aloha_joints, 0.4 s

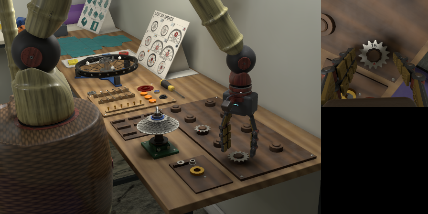R joints 15 25 36 88 0 31 -52, 573 -145 857, -1 0 -100, 59 -81 -1, 74. Torso joints 269. Camera -1 -1190 1487, 28 88 -38, 94 -32 -6
[0.265, 0.441, 0.635, 1.531, 0.007, 0.535, -0.900, 0.56, 0.269]

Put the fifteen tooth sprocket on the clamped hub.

[0.264, 0.465, 0.646, 1.521, 0.007, 0.512, -0.899, 0.56, 0.269]
